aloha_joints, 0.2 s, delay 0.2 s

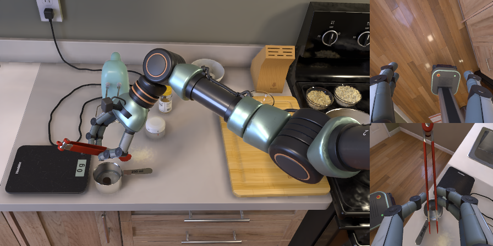R joints 30 23 60 60 -78 8, 639 -300 163, 35 57 -74, 90 -42 10, 16, tips 0 -16 144, 12 16 145, -12 17 146. L joints 24 0 78 0 -101 90, 545 237 114, 0 0 -100, 0 -100 0, 126, tips 0 75 145, 12 -74 147, -12 -74 147. Torso joints 853. Camera 262 102 832, 28 -62 -73, -88 -47 6
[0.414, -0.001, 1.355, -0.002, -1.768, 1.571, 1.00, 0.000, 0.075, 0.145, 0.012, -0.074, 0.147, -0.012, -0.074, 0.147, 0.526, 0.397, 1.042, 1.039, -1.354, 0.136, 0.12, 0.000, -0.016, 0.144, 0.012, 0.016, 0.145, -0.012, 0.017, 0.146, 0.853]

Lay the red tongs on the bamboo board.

[0.415, -0.001, 1.354, -0.002, -1.767, 1.571, 1.00, 0.000, 0.075, 0.145, 0.012, -0.074, 0.147, -0.012, -0.074, 0.147, 0.468, 0.507, 1.134, 0.943, -1.538, -0.002, 0.00, 0.000, -0.010, 0.142, 0.012, 0.009, 0.143, -0.012, 0.011, 0.144, 0.853]
